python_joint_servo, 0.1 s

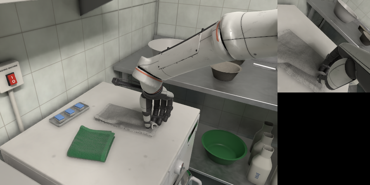R joints -24 19 104 -54 49 68, 646 176 26, -5 3 -100, 88 -48 -6, 8, tips 21 49 177, 29 79 178, 6 78 178, -18 76 173, -39 79 155. Torso joints 431. Camera -22 363 546, 85 -18 -49, -19 -98 2
arm.servo_j([-0.424, 0.339, 1.823, -0.942, 0.854, 1.187])
arm.gripper.move(0.008)
arm.move_thumb(0.021, 0.049, 0.177)
arm.move_index(0.029, 0.079, 0.178)
arm.move_middle(0.006, 0.078, 0.178)
arm.move_ring(-0.018, 0.076, 0.173)
arm.move_little(-0.039, 0.079, 0.155)
torso.move(0.431)

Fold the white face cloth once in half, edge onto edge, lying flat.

arm.servo_j([-0.421, 0.342, 1.822, -0.941, 0.852, 1.188])
arm.gripper.move(0.000)
arm.move_thumb(0.021, 0.055, 0.177)
arm.move_index(0.029, 0.075, 0.178)
arm.move_middle(0.006, 0.074, 0.178)
arm.move_ring(-0.018, 0.071, 0.173)
arm.move_little(-0.039, 0.073, 0.155)
